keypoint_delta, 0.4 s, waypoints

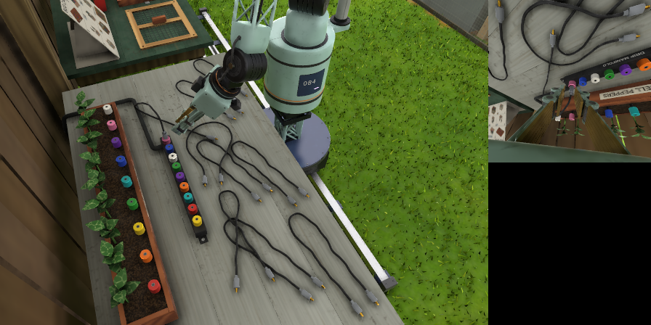R -204 808 793, -61 78 15, -22 1 -97, 27. Camera 930, 0 79 62, 100 0 0

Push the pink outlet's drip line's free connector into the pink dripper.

R498456501589528527589547529
